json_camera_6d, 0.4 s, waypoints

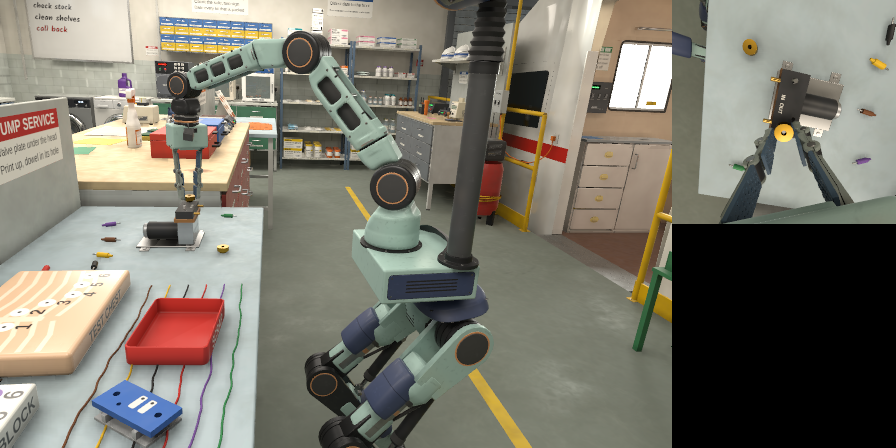R -406 -92 1285, -6 95 31, -81 13 -56, 29. Base. Camera 455, 5 -95 -31
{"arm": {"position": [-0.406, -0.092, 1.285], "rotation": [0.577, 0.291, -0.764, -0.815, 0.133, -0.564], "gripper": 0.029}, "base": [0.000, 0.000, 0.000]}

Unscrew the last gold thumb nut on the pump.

{"arm": {"position": [-0.405, -0.091, 1.284], "rotation": [0.998, 0.060, -0.002, -0.020, 0.304, -0.952], "gripper": 0.024}, "base": [0.000, 0.000, 0.000]}
